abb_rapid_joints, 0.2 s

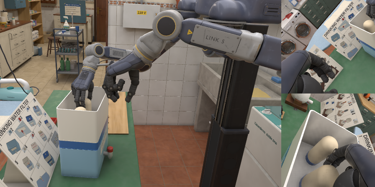R joints 27 47 -60 79 59 -72 -32, 531 -40 284, 0 -1 -100, 42 91 -1, 43, tips 14 18 124, 24 76 125, 6 77 125, -10 40 63, -21 39 57. L joints 98 93 -77 118 98 -63 1, 391 324 470, 0 -1 -100, -94 35 0, 20, tips 15 -30 124, 24 -65 126, 6 -65 126, -10 -40 66, -21 -39 59. Torso joints 820. Base. Camera 418 972 740, -11 -92 -37, -99 10 6
T_ROB_R: MoveAbsJ [26.6,47.2,-59.9,79.0,59.5,-71.7,-31.9], vmax, fine, tool0;
T_ROB_R: g_MoveTo 42.9;
T_ROB_R: Set_thumb [14.3,18.4,124.4];
T_ROB_R: Set_index [23.7,76.1,125.3];
T_ROB_R: Set_middle [6.1,76.6,125.3];
T_ROB_R: Set_ring [-9.8,40.1,63.2];
T_ROB_R: Set_little [-21.4,39.3,56.8];
T_ROB_L: MoveAbsJ [98.3,92.7,-77.3,118.4,98.3,-62.7,1.0], vmax, fine, tool0;
T_ROB_L: g_MoveTo 19.7;
T_ROB_L: Set_thumb [15.2,-29.8,124.1];
T_ROB_L: Set_index [24.3,-64.6,125.6];
T_ROB_L: Set_middle [5.8,-64.5,125.8];
T_ROB_L: Set_ring [-9.8,-40.0,66.1];
T_ROB_L: Set_little [-21.4,-38.7,59.3];
Set_torso [820.0];
Set_base [0.0,0.0,0.0];

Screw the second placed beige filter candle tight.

T_ROB_R: MoveAbsJ [27.0,40.7,-61.1,88.8,36.5,-70.3,0.3], vmax, fine, tool0;
T_ROB_R: g_MoveTo 27.9;
T_ROB_R: Set_thumb [16.2,35.7,120.6];
T_ROB_R: Set_index [22.6,66.1,123.3];
T_ROB_R: Set_middle [6.1,65.5,122.3];
T_ROB_R: Set_ring [-9.8,40.1,60.2];
T_ROB_R: Set_little [-20.4,40.3,54.8];
T_ROB_L: MoveAbsJ [98.3,92.7,-77.3,118.3,98.3,-62.7,1.0], vmax, fine, tool0;
T_ROB_L: g_MoveTo 19.9;
T_ROB_L: Set_thumb [15.4,-29.7,124.2];
T_ROB_L: Set_index [24.4,-65.0,125.6];
T_ROB_L: Set_middle [6.1,-64.9,125.8];
T_ROB_L: Set_little [-21.2,-38.6,59.2];
